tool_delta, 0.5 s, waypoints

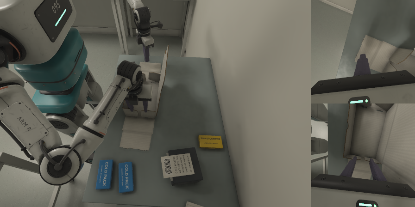R -74 619 370, 2 100 9, 100 -1 -8, 52. L -50 655 735, 3 100 -3, 43 -4 -90, 0. Base. Camera 703, 0 84 54, 100 0 0

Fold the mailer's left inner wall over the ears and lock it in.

R497499514502499500501 L537474515505497562500 B500500500
